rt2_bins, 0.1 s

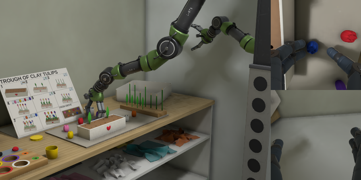R 572 -254 412, 99 -7 -12, 12 0 99, 126, tips 0 -75 146, 12 74 147, -12 74 147. L 570 496 50, -3 17 -98, 99 15 0, 41, tips 0 30 145, 12 -28 146, -12 -27 146. Base. Camera -873 1471 611, 73 -64 -23, -66 -75 0

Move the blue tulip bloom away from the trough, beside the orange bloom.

0 128 128 128 128 128 128 0 128 128 128 128 128 128 128 128 128 128 128 125 128 128 128 169 128 128 128 128 128 128 128 128 128 128 128 128
